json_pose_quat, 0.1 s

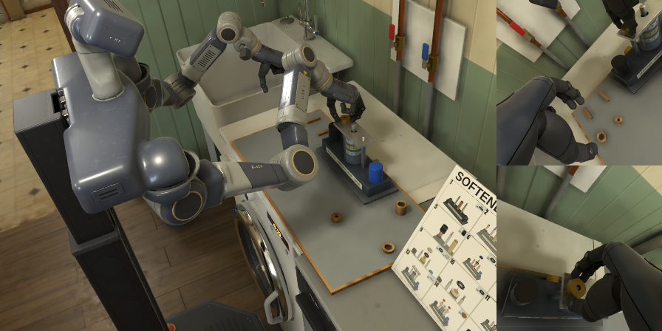R 615 55 1026, 0 0 -100, 94 -35 0, 26, tips 14 27 124, 24 68 125, 6 69 126, -9 40 62, -21 39 55. L 505 255 1064, 0 0 -100, -97 26 0, 60, tips 15 -9 124, 24 -84 125, 7 -85 126, -10 -40 66, -21 -40 59. Base. Camera 44 -940 1839, 20 74 -64, 92 -37 -15
{"right": {"position": [0.615, 0.055, 1.026], "rotation": [0.002, 0.820, 0.572, 0.000], "gripper": 0.026, "thumb": [0.014, 0.027, 0.124], "index": [0.024, 0.068, 0.125], "middle": [0.006, 0.069, 0.126], "ring": [-0.009, 0.040, 0.062], "little": [-0.021, 0.039, 0.055]}, "left": {"position": [0.505, 0.255, 1.064], "rotation": [0.001, -0.609, 0.793, -0.001], "gripper": 0.060, "thumb": [0.015, -0.009, 0.124], "index": [0.024, -0.084, 0.125], "middle": [0.007, -0.085, 0.126], "ring": [-0.010, -0.040, 0.066], "little": [-0.021, -0.040, 0.059]}, "base": [0.000, 0.000, 0.000]}

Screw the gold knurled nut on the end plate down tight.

{"right": {"position": [0.615, 0.051, 1.026], "rotation": [0.001, 0.664, 0.747, 0.000], "gripper": 0.029, "thumb": [0.014, 0.026, 0.124], "index": [0.024, 0.069, 0.125], "middle": [0.006, 0.071, 0.126], "ring": [-0.009, 0.040, 0.061]}, "left": {"position": [0.505, 0.253, 1.065], "rotation": [0.001, -0.609, 0.793, 0.000], "middle": [0.007, -0.084, 0.126], "ring": [-0.010, -0.041, 0.065], "little": [-0.022, -0.040, 0.059]}}
